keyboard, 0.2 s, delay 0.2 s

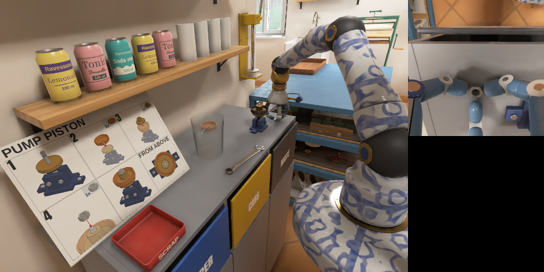R 297 481 989, 0 100 2, -92 0 -40, 24, tips 0 -20 132, 17 10 132, -17 10 132. Base. Camera 485, -4 48 88, 100 8 0

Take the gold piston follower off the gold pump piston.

> a10 r35 s7 q2 z16 thumb 0 -2 0 index 1 1 0 middle -1 0 0
